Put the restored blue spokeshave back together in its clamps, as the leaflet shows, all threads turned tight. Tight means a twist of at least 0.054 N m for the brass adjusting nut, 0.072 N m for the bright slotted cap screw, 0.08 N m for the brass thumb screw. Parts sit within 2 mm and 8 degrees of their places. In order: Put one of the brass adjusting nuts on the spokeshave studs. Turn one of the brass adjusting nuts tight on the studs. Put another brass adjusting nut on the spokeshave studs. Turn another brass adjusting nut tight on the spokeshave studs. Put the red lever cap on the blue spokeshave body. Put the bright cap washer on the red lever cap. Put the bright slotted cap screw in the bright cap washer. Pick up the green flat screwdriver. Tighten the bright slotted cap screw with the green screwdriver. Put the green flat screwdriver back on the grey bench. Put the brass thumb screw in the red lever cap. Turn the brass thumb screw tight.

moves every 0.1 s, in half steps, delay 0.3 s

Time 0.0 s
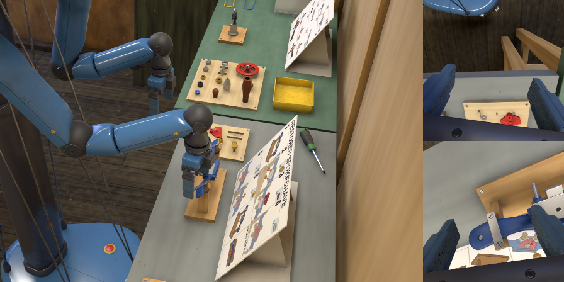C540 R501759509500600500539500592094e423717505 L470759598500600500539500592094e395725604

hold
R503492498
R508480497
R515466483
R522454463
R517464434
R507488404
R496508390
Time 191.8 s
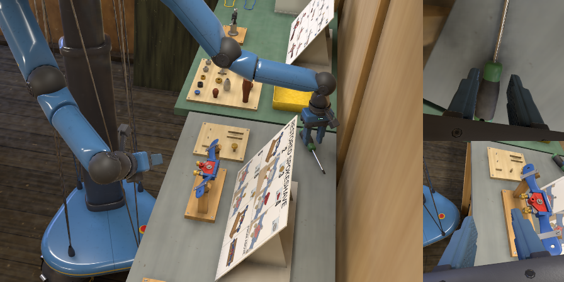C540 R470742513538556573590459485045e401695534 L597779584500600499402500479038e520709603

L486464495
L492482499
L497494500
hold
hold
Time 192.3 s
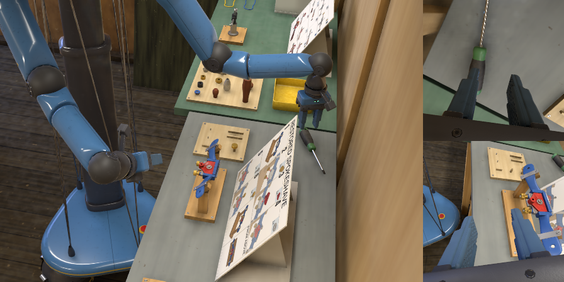C540 R470742513538556573590459485045e401695534 L591762582501600499402501479038e514713603

hold
B497499501
B488496504
B475492508
B462488513
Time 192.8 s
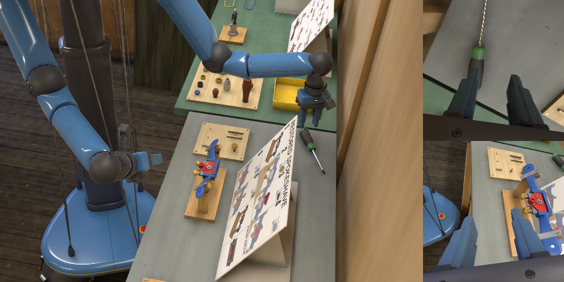C540 R470742513538556573590459485045e401695534 L590761582500600500402500479038e514713603

B452485517
B447483518
B446483518
B449484518
B456486516
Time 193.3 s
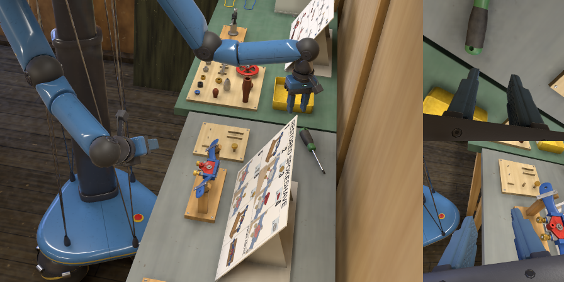C540 R465742533534556575591459489045e396695548 L582761608500600500403500474038e506713622

B467489512
B479493508
hold
hold
hold
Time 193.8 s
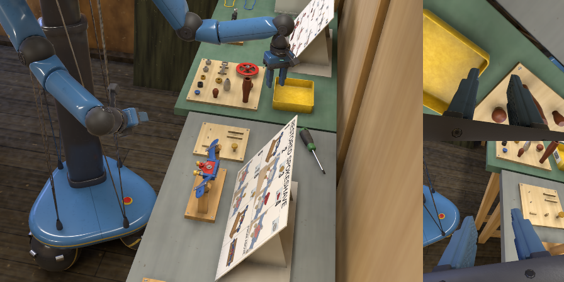C540 R456741557531557577591459494045e386695570 L569761638500600499405500469038e491713651

hold
hold
hold
hold
hold
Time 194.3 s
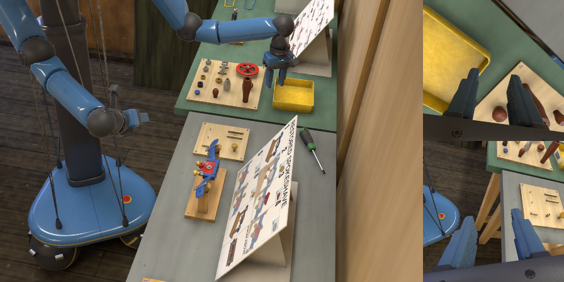C540 R456742558530556577591460494045e385695572 L569762640500600500405500469038e490713653

hold
L502502496
L494502489500504500500
L486502478500510500500
L473506455500518500500
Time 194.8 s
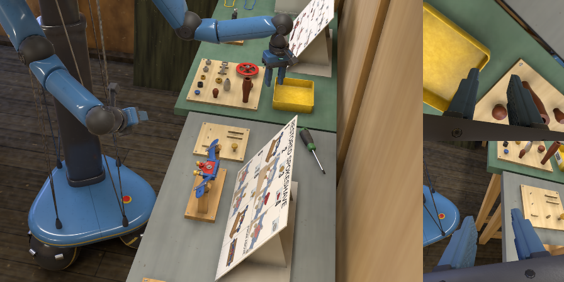C540 R456742559530556577591459494045e385695572 L568761640500600500405500469038e490713653

L463512433500524500497
L454518417500530500500
L449518405500536500500
L447520402500538500500
L448518404500536500500
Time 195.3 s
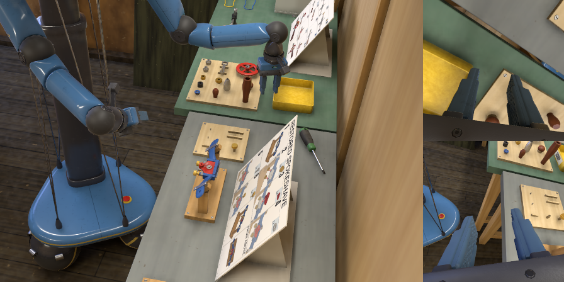C540 R456742559530556577591459494045e385695572 L561763628500600500401500484038e486715650

L447518405500536500500
L448518404498536501497
L448518404498536501500
L449518405500536500500
L454516414500532500500
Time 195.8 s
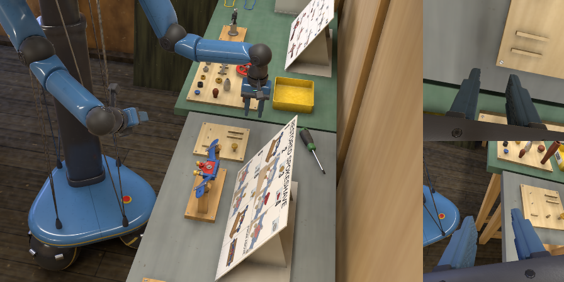C540 R456742559530556577591459494045e385695572 L546769601500600501402500520032e477718641

L459514428498528501500
L471510449498520501500
L484504469500512500500
L492500486
L498500497
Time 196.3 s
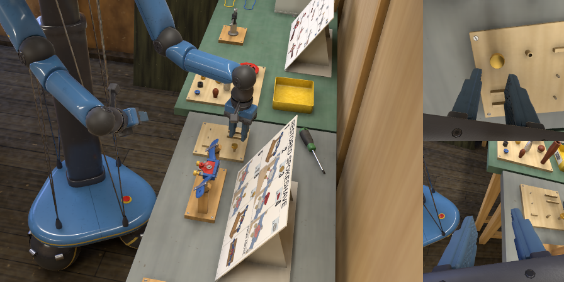C540 R456742559530556577591459494045e385695572 L534774578500600501413500549032e474716631

hold
hold
hold
hold
hold
L500498503
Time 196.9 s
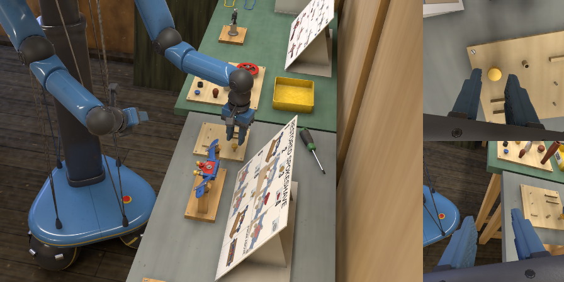C540 R456742559530556577591459494045e385695572 L532774575500600501414500552032e474716629

hold
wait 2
L498508501
L498516501497500500500
L498522501
L500524503
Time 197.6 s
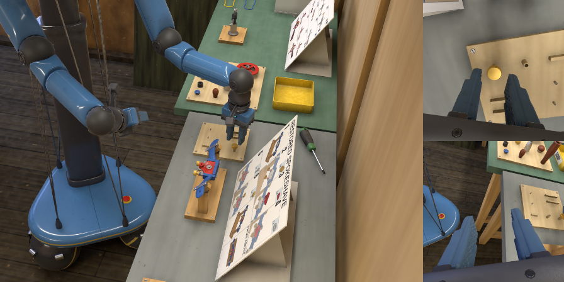C540 R456742559530556577591459494045e385695572 L532774576500600501414500552032e474716629

L500520503
L500514500
L499508498
hold
hold
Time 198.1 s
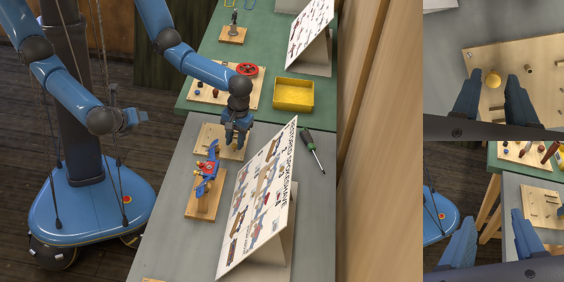C540 R456742559530556577591459494045e385695572 L532780576500600500414500552032e473716630

L500498500500500500484
hold
hold
hold
L500500500500500500493
hold
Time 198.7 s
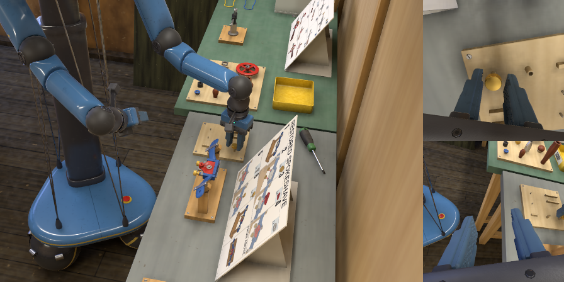C540 R456742559530556577591459494045e385695572 L532781576500600500414500552022e473716630

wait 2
L498488501
L500476503
L501468502
L499460498500498500500
L493446488500490500500
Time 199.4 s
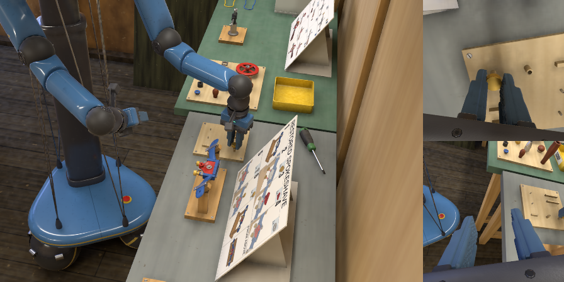C540 R456742559530556577591459494045e385695572 L532780576500600500414500552019e473716630

L486436475501482502500
L481424459501476502500
L474416444500470500500
L466420433500468500500
L460430425501468502500
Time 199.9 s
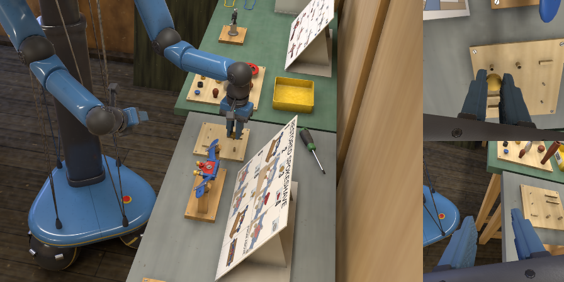C540 R456742559530556577591459494045e385695572 L530765572500600500410500543019e473716629

L454450417501466502500
L446470410500466500500
L443490407500468500500
L443506410498470501500
L448514419497472500500
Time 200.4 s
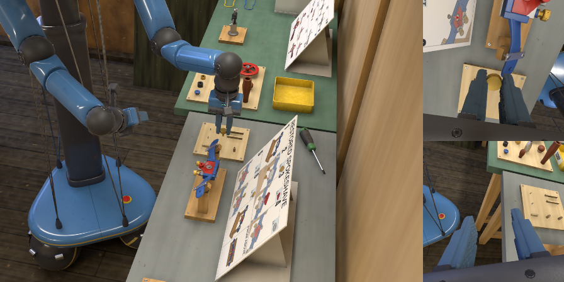C540 R456742559530556577591459494045e385695572 L519747551500600501401500512019e474708615

L457518432499476498500
L475522461500482500500
L493524488498490501500
L500516500
L502504503
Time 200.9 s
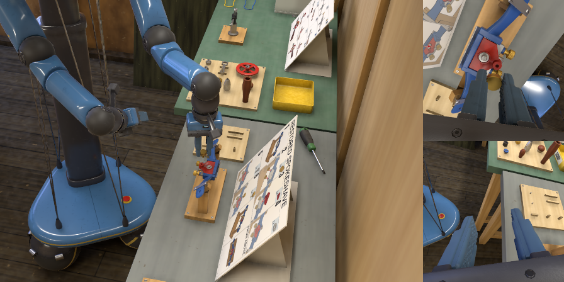C540 R456742559530556577591459494045e385695572 L505750529500600501401500486019e470699601

hold
hold
hold
L498502501
L500506503
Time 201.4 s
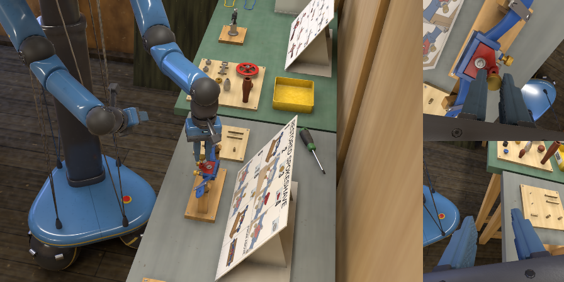C540 R456742559530556577591459494045e385695572 L505752529500600500401500483019e469698601

L500510503
L501510502
L500510500
L500510500
L498508501
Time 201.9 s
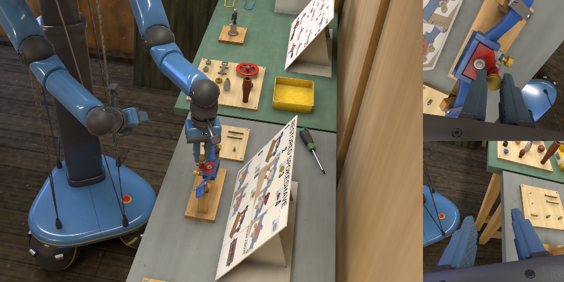C540 R456742559530556577591459494045e385695572 L505754529500600500401500483019e469699601

L498506501
hold
L501502502
hold
hold
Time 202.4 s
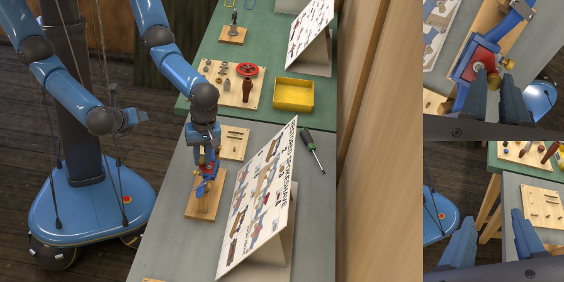C540 R456742559530556577591459494045e385695572 L504756529500600500401500483019e469699601

L501502502500548500500
L501502502499598498500
L501502502499614498500
L501502502500616500500
L501502502502618499500
L501502502499618498500
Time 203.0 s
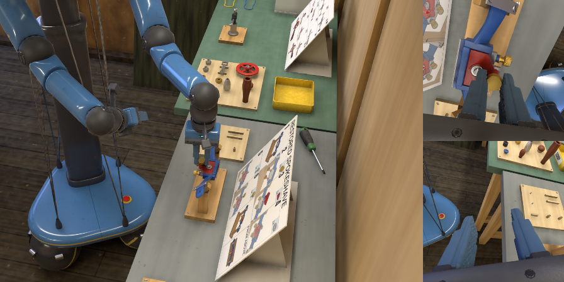C540 R456742559530556577591459494045e385695572 L504756529500600500402500520019e469699601

L501502502500616500500
L501502502500614500500
L501502502500616500500
L501502502500616500500
L501502502499616498500
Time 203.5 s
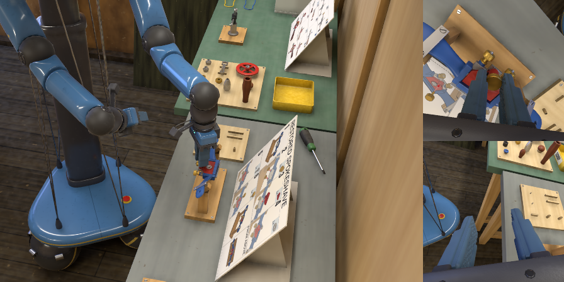C540 R456742559530556577591459494045e385695572 L505756529500600500475500597019e469699601

L501502502499616498500
L500502503500614500500
L500502503502614499500
L500502503502616499500
L501502502500616500500
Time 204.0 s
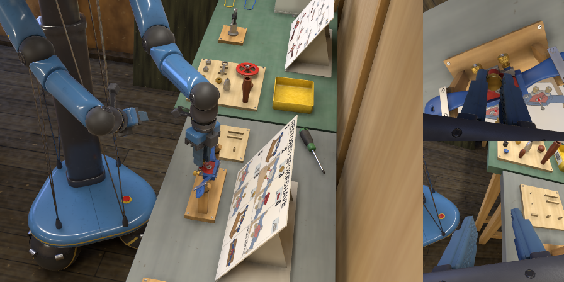C540 R456742559530556577591459494045e385695572 L505756529500600499577501564019e469699601

L501502502500616500500
L501502502499616498500
L501502502499616498500
L500502503500614500500
L501502502502616499500
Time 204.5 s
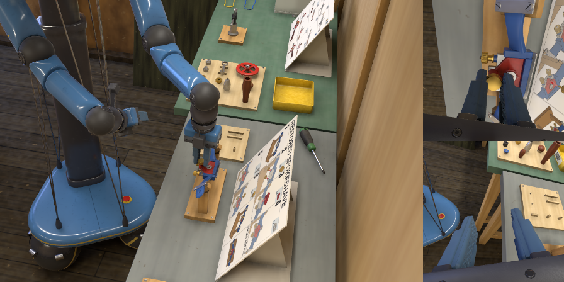C540 R456742559530556577591459494045e385695572 L504756529499600500591501459019e469699601

L501502502499616498500
L501502502499616498500
L501502502500616500500
L501502502500616500500
L501502502500608500510
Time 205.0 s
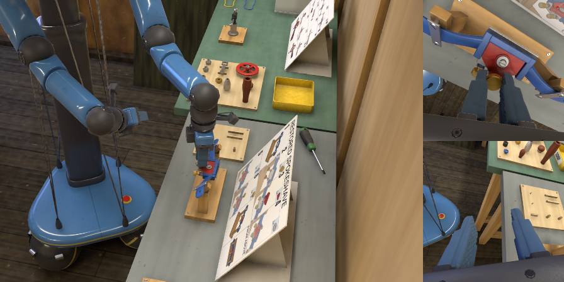C540 R456742559530556577591459494045e385695572 L504757529500600500504500400019e469699601

L501502502500566500506
hold
hold
hold
hold
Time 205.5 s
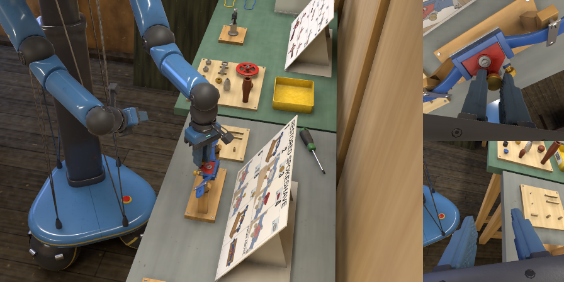C540 R456742559530556577591459494045e385695572 L504757529500600500422500437019e469699601

L500498500499492498500
L498498501500450500500
L497500500500406500500
L500498500500388500500
L500498500500384500500
